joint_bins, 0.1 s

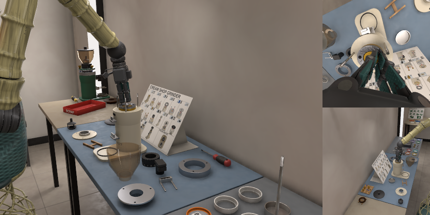R joints 167 7 9 121 -22 -45 66, 612 -209 263, 9 -9 -99, 70 71 0, 7. Torso joints 507. Base. Camera -122 -1368 594, 61 74 -27, 77 -64 -1

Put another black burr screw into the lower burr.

127 128 128 128 128 129 128 0 128 128 128 128
